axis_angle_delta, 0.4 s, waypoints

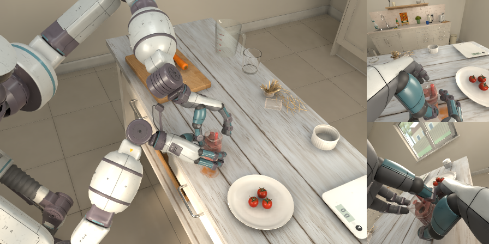R 783 228 51, 56 70 -44, 79 -62 1, 74, tips 21 11 153, 30 105 155, 6 105 154. L 784 234 103, 34 -26 -90, -62 -78 -1, 78, tips 21 -9 153, 30 -108 155, 6 -107 154. Camera 967 -597 939, -24 69 -68, 94 34 2

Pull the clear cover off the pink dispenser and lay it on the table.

right position: 0.0 0.0 0.0; rotation: 0.82 -0.02 -0.57 0.8; gripper: 6.7; thumb: 0.0 0.5 0.0; index: 0.0 -0.4 0.0; middle: 0.0 -0.5 0.0
left position: 0.0 0.0 0.0; rotation: -0.72 0.68 0.12 0.5; gripper: 7.2; thumb: 0.0 -0.5 0.0; index: 0.0 0.4 0.0; middle: 0.0 0.5 0.0
